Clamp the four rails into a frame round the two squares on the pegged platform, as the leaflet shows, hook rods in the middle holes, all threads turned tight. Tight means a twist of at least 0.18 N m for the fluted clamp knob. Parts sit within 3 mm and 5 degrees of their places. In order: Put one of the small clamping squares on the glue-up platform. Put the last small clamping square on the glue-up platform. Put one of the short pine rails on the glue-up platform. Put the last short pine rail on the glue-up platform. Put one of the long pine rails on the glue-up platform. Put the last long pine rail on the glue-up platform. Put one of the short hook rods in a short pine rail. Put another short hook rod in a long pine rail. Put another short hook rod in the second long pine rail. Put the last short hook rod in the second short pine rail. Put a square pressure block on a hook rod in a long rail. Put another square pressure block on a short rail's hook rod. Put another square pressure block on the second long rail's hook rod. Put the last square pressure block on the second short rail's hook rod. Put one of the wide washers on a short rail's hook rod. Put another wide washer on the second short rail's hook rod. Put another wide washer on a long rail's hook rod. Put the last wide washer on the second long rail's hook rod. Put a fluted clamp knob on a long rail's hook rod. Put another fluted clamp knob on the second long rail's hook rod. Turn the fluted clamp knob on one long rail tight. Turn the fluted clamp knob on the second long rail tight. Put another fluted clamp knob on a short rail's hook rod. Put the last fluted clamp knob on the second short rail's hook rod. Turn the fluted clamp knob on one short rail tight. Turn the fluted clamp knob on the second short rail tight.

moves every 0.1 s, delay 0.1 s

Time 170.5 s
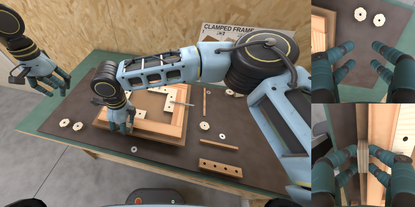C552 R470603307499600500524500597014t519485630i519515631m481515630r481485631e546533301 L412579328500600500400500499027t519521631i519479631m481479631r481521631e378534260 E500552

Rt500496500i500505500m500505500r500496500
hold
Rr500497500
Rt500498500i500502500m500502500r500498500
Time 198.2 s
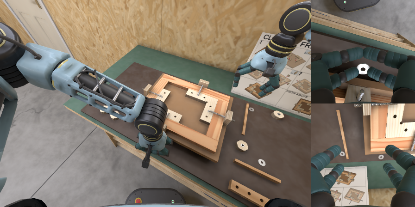C552 R584580335500600499415500553069t519457628i519543628m481545630r481457628e617537267 L496616290501600501402500522000t519506608i519493608m481486609r481515610e427528299 E500552

R500505511501546500500t500512487i500488487m500486485r500512487 L443463525499496501500e438487469
R500506510501546500500t500508492i500491491m500489489r500509491 L441465525499495501500e441492464
R500506510500546500500t500503497i500497496m500496495r500503496 L441467526500495501500
R500508510500546500500t500502499i500498498m500498497r500502498 L440469526500495501500
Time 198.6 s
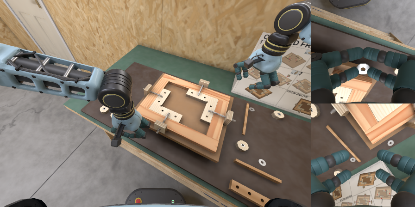C552 R584582340500600500463500593036t519474610i519526611m481527612r481474611e616535270 L475601300501600500401501516000t519506608i519493608m481486609r481515610e405523288 E500552

R500508511501546500500t500501499i500499499m500498498r500501499 L439470527500495501500
R500510511501546500500t500502499i500497499m500497499r500503499 L438472528500495501500
R500511511501546500500t500500499i500499499m500499498r500501499e494499509 L437474528500495502500e470509466
R501512511500546500500m500499499 L436477528500495502500e476507469
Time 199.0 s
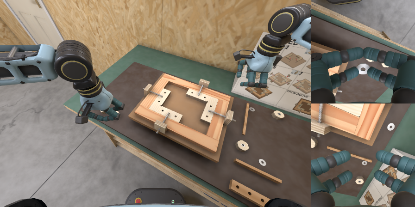C552 R585584344500600500512500599034t519475609i519525610m481525610r481475610e614536273 L456592309501600500401501511000t519506608i519493608m481486609r481515610e388525274 E500552

R501512511500546499500 L436479528500495501500
R501513510500546499500 L435481529500495501500
R500514510501546500500 L436483529500495501500
R500516510501546500500 L441486527500496502500
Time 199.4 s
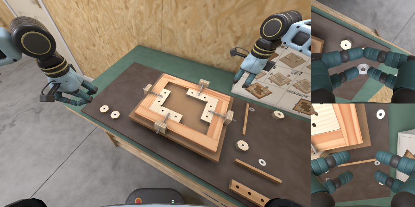C552 R585590348500600499569500572033t519475609i519524609m481525609r481476609e612536276 L431583320502600500400502504000t519506608i519493608m481486609r481515610e380529263 E500552

R501517511501546500500 L448489523500496502500
R502518511500546500500e492503510 L461493516500497502500
R501519511501545500500e491501511 L474496511
R501520510501545500500e491503512 L486498505500499501500
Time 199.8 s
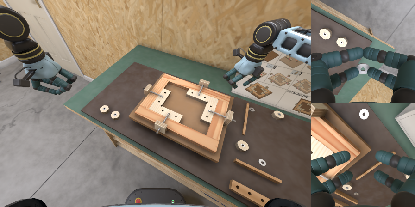C552 R585596353500600499597500523033t519475609i519525609m481525609r481476609e610538279 L414580328501600500400501500000t519506608i519493608m481486609r481515610e378532260 E500552

R501520510501545499500
R501519509501542500500
R501517508500536500500
R501513506500527500500
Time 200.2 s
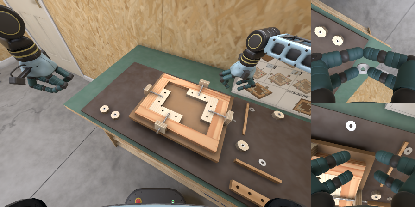C552 R586604357500600500595500470033t519475609i519525609m481525609r481476609e607539283 L412579329500600499400500500000t519506608i519493608m481486609r481515610e378532260 E500552

R500508503501518500500
R500504501501509500500
hold
hold
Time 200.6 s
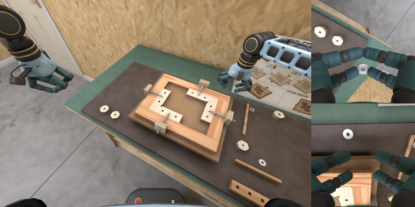C552 R586607358500600500587500451033t519475609i519525609m481525609r481476609e605541284 L412580329500600499400500500000t519506608i519493608m481486609r481515610e378532260 E500552

R500499499
hold
hold
hold
L501499499
R501499498
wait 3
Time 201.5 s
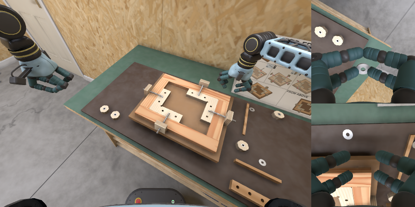C552 R586607358500600500587500451033t519475609i519525609m481525609r481476609e606541284 L412579329500600499400500500000t519506608i519493608m481486609r481515610e378532260 E500552

hold
B501501504
B502501507
L500500499 B501501506
hold
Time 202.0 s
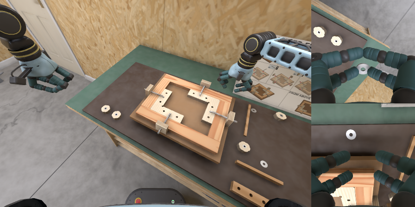C552 R586606358500600500587500451033t519475609i519525609m481525609r481476609e605541284 L412579329500600500400500500000t519506608i519493608m481486609r481515610e378532260 E500552

hold
hold
R501500499
hold
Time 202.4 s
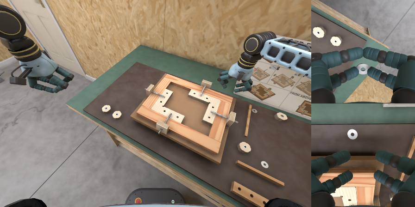C552 R586606358500600500587500451033t519475609i519525609m481525609r481476609e606541284 L412579329500600500400500500000t519506608i519493608m481486609r481515610e378532260 E500552

hold
hold
hold
R500503504
R500507511
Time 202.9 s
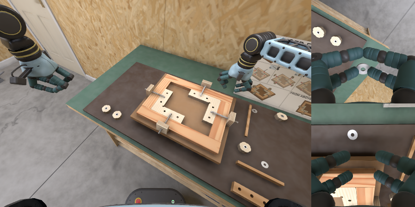C552 R586607358500600500587500451033t519475609i519525609m481525609r481476609e606541284 L412579329500600499400500500000t519506608i519493608m481486609r481515610e378532260 E500552

R500513521
R499517527
R499516526
R499513520
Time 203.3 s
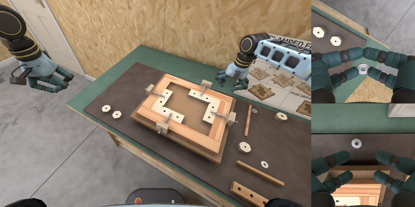C552 R586611365499600500587500451033t519475609i519525609m481525609r481476609e599544290 L412579329500600500400500500000t519506608i519493608m481486609r481515610e378532260 E500552

R500507511
hold
hold
hold
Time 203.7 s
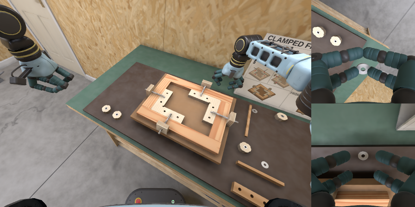C552 R586614370500600500587500451033t519475609i519525609m481525609r481476609e593547294 L412580328500600499400500500000t519506608i519493608m481486609r481515610e378532260 E500552

hold
R500504499
R500510500
R500520500
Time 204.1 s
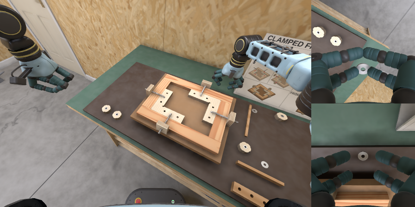C552 R586614370500600500587500451033t519475609i519525609m481525609r481476609e593547294 L412579329500600499400500500000t519506608i519493608m481486609r481515610e378532260 E500552

R499528500
R500528499
R500524499
R500515498
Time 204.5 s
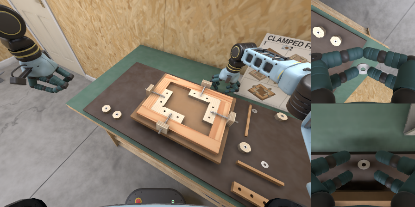C552 R586622371500600500587500451033t519475609i519525609m481525609r481476609e590552295 L412579329500600499400500500000t519506608i519493608m481486609r481515610e378532260 E500552

R500508499
R500503499
hold
R500500498
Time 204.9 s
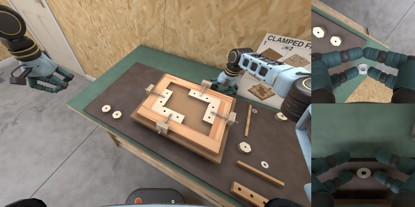C552 R586627371500600500587500451033t519475609i519525609m481525609r481476609e589554296 L412579329500600499400500500000t519506608i519493608m481486609r481515610e378532260 E500552

hold
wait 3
R500500498
R500500498500500499500
Rt500505500i500495500m500495500r500505500
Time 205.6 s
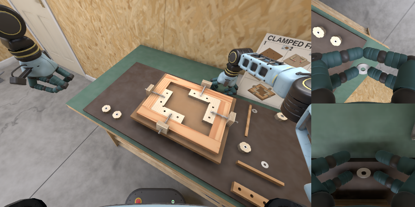C552 R586627371500600500587500451033t519475609i519525609m481524609r481476609e589554296 L412579329500600499400500500000t519506608i519493608m481486609r481515610e378532260 E500552

R500501498
Rt500505500i500495500m500495500r500505500
R500500498t500505500i500495500m500495500r500505500
Rt500505500i500495500m500495500r500505500
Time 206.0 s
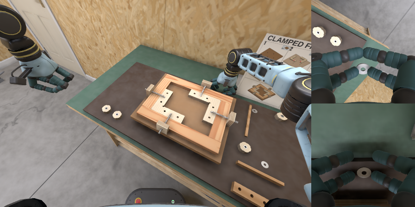C552 R586627371501600500587499451023t519480609i519520609m481520609r481480609e589554296 L412580329500600499400500500000t519506608i519493608m481486609r481515610e378532260 E500552

Rt500505500i500495500m500495500r500505500
Rt500505500i500495500m500495500r500505500
Rt500505500i500495500m500495500r500504500
Rt500505500i500495500m500495500r500504500
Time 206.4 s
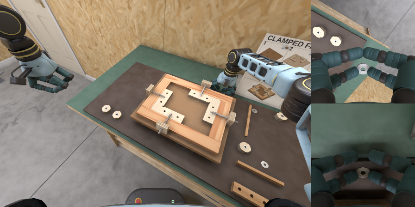C552 R586627370501600500587499451012t519487609i519514609m481515609r481485609e589554296 L412579329500600499400500500000t519506608i519493608m481486609r481515610e378532260 E500552

Rt500505500i500495500m500500501r500500501
Rt500505500i500495500m500501500
Rt500505500i500495500m500500499
Rt500504500i500495500
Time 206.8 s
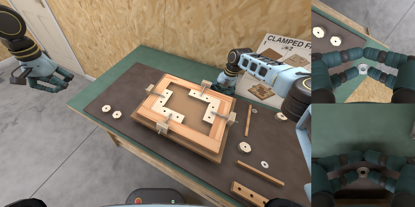C552 R586627371501600500587499451000t519493609i519509609m481514609r481485609e589554296 L412579329500600499400500500000t519506608i519493608m481486609r481515610e378532260 E500552

Rt500500499i500499499m500498499r500502499
Ri500499498m500497498r500503498
hold
Rt500502499i500498498m500495498r500504498
Rt500503499i500496498m500494498r500506498
hold
Rt500501499i500498499m500496498r500504498
Rr500504498
L503500500500497499500
R501498499t500501500 L505502500500492498500
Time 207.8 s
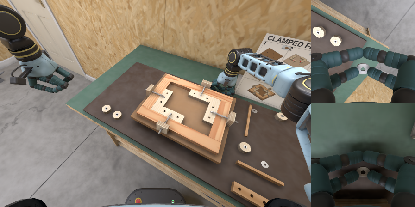C552 R586627371501600500587499451000t519494608i519507608m481514610r481485609e589554296 L412579329500600499400500500000t519506608i519493608m481486609r481515610e378532260 E500552

R501491499 L510504501499484496500
R500482498i500499499 L514506501499475494500
R499470498500499501500t500501499 L519507502498467491500
R498463496500497501500 L522509503497461489500
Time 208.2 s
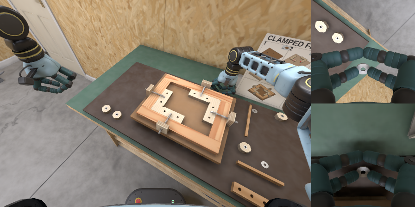C552 R586625370501600500587499451000t519494609i519507608m481514609r481485610e590552295 L415581329505600499402504482000t519506608i519493608m481486609r481515610e379532261 E500552

R496460494500491502500 L523510504495459488500e503500506
R493463490501483503500 L524511504493458488500e503499506
R488470485501473506500 L524511504491458488500
R484477481502465508500 L525511503490457488500
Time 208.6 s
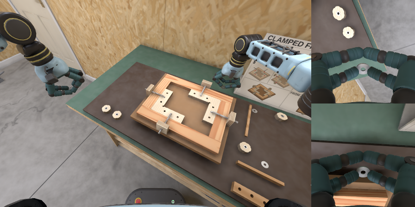C552 R584612369499600500592501460000t519494608i519507608m481514609r481485610e595546293 L423584331518598499423514438000t519506608i519493608m481486609r481515610e379532262 E500552

R481483478503459509500 L524511503489458488500
R480485477504456509500e517496487 L524511503488459489500
R479486477505455509500e516496485 L521510503488463490500
R479487477506455510500e514498487 L519508503489468491500
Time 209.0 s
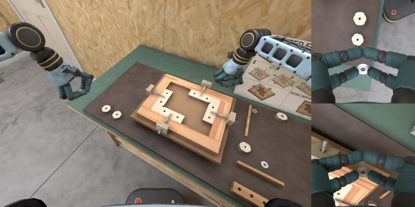C552 R578605362489599501599511505000t519494608i519507608m481514609r481485610e603544287 L432589333532595499466511407000t519506608i519493608m481486609r481515610e380534264 E500552

R479487477508455510500 L514506502491477492500
R479487477509455510500 L509504501494485495500
R479486477511455510500 L504502500497492497500
R479487477512455510500
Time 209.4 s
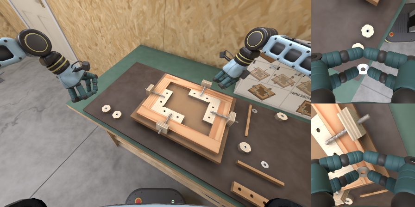C552 R571600356479598501584518552000t519494608i519507608m481514609r481485610e608544281 L438591334541591500496501400000t519506608i519493608m481486609r481515610e380535266 E500552

R479487477513456510500
R479487477514457510500e509500488
R481488479514461509500e508500489 Le502496502
R483489482513466508500
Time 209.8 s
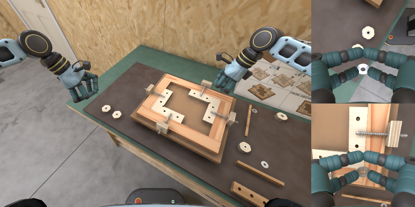C552 R563595347466594501536512592000t519494608i519507608m481514609r481485610e613545276 L438591334542591500501500400000t519506608i519493608m481486609r481515610e380535266 E500552

R488492486510475506500
R492495491506484504500
R496497495503492502500
hold
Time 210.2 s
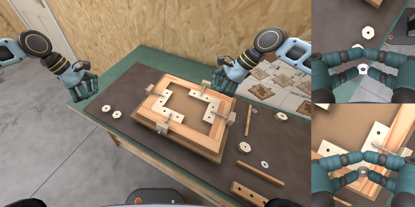C552 R558592342458591501503501600000t519494608i519507608m481514609r481485610e615545273 L438591334542591500501500400000t519506608i519493608m481486609r481515610e380534266 E500552

hold
hold
B500501497
B501505487
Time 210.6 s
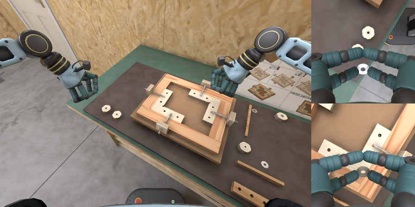C552 R557592341458591500500500600000t519494608i519507608m481514609r481485610e615545273 L438591334542591500501500400000t519506608i519493608m481486609r481515610e380534266 E500552

B503510472
B505515458
B506519447
B507523437
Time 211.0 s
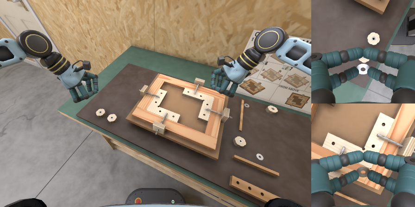C552 R557592342458591500500500600000t519494608i519507608m481514609r481485610e615545275 L438591334542591500501500400000t519506608i519493608m481486609r481515610e380534263 E500552

B507525431
L500499498 B508526427
B508526427
R500500499 B508525430
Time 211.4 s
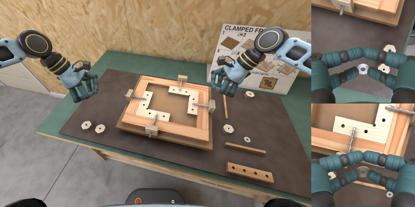C552 R557591342458591500500500600000t519494608i519507608m481514609r481485610e615545276 L438591334542591500501500400000t519506608i519493608m481486609r481515610e381534262 E500552

B507523437
B506519446
B504515457
B503511470
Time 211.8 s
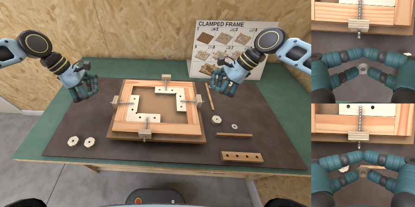C552 R557592341458591500500500600000t519494608i519507608m481514609r481485609e616545274 L439591334542591500501500400000t519506608i519493608m481486609r481515610e381534263 E500552

B502506485
hold
hold
hold
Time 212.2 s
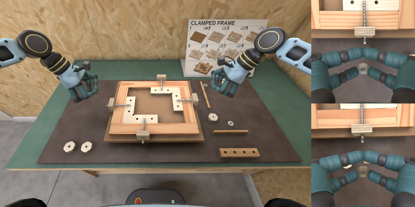C552 R557592341458591500500500600000t519494608i519507608m481514609r481485609e616545273 L439591334542591500501500400000t519506608i519493608m481486609r481515610e381534266 E500552

hold
hold
L500500499500500499500
R499501499500500504500 L500501499500500496500
R499503498500500509500 L500503499500500491500
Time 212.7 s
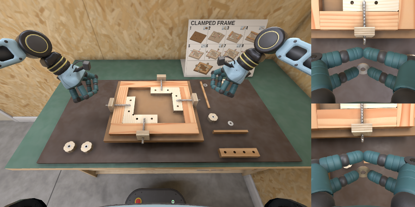C552 R557592341458591500500500600000t519494608i519507608m481514609r481485609e615545273 L438591334542591500501500400000t519506608i519493608m481486609r481515610e380534266 E500552

R497507498500500518500 L501507498500500482500
R496510498500500527500 L501510497500500473500
R494514498500499536500 L502514497500500464500
R494516499500499541500 L501516498500500459500
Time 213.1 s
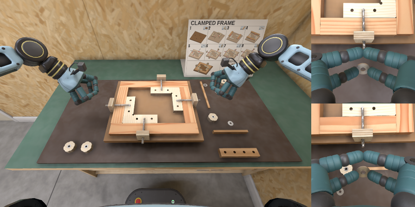C552 R556593341445584500500500600000t519494608i519507608m481514609r481485609e617549270 L439593334555584500500499400000t519506608i519493608m481486609r481515610e378539263 E500552

R495515500501500538500 L501515499501499462500
R496513500501501532500e498517499 L501513500501499468500e501527502
R496511499500501527500e494525502 L502511499501499473500e502533502
R495510498500500526500e491531503 L503510498500500475500e505544501
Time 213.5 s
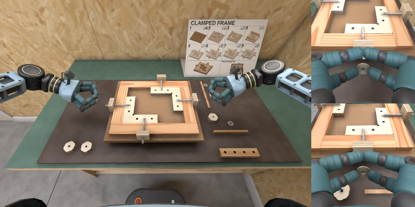C552 R553598341412547499499500600000t519494608i519507608m481514609r481485609e618557268 L441598333588547500500500400000t519506608i519493608m481486609r481515610e377548262 E500552

R495511498500500526500e488537504 L503511498500500474500e509554498
R494511498500500527500e484539505 L502512498500499473500e513559497
R495510499500500523500e483536505 L501511498500499476500e515552497
R496508499500500518500e484531503 L500509497500499482500e514540498
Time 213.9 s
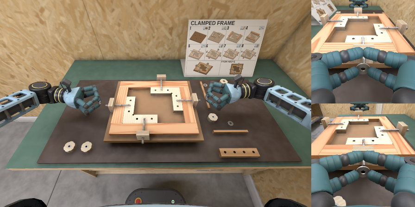C552 R551601341401517499499500600000t519494608i519507608m481514609r481485609e614568269 L442601334599517500500500400000t519506608i519493608m481486609r481515610e379565262 E500552

R498505498500500511500e488521502 L501505497500499489500e510525499
hold
R499500498 L501500498500500498500
hold
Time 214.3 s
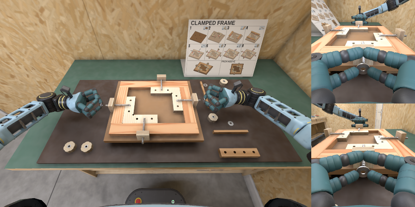C552 R550603341400501499499500600000t519494608i519507608m481514609r481485609e610577269 L442603333600501501501500400000t519506608i519493608m481486609r481515610e383576260 E500552

hold
hold
R499499499 L501500499
R498499500 L503500499
R496499500 L505499499e502505500
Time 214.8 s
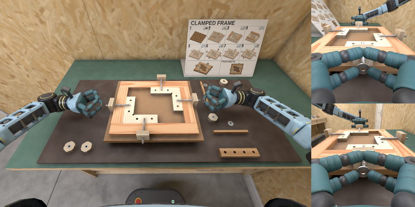C552 R550603341400500499499500600000t519494608i519507608m481514609r481485609e610577269 L442603333600500501501500400000t519506608i519493608m481486609r481515610e383576261 E500552

R495499501e496507501 L506499499e503506499
R494499500e495508500 L507499499e503507499
R493499500e495508500 L507499498e503506499
R493500499e496506500 L507499498e503506499
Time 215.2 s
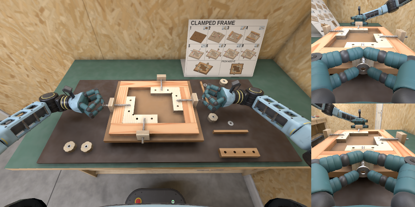C552 R548603341400500498498500600000t519494608i519507608m481514609r481485609e609578270 L444603333600500501501500400000t519506608i519493608m481486609r481515610e384577260 E500552

R494499499e497506500 L507500499e503506499
R494499498e497506499 L507499499e504506500
R494499498 L507500499e504506500
R493499499 L506500499e504506500
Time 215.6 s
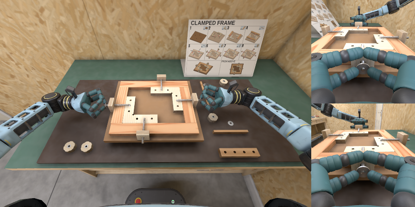C552 R546603341400500498498500600000t519494608i519507608m481514609r481485609e608580269 L446603333600500501501500400000t519506608i519493608m481486609r481515610e384579260 E500552

R494500499 L506500500e504507500
R494500499e496507500 L506500500e504507500
R495500499e495508499 L506499500e504507500
L504499499
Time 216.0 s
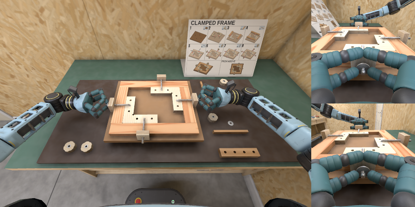C552 R543603341400500498498500600000t519494608i519507608m481514609r481485609e607581269 L449603333600500501501500400000t519506608i519493608m481486609r481515610e386581259 E500552

R498499499
hold
hold
hold
Rm500496498 Li500501499m500504498
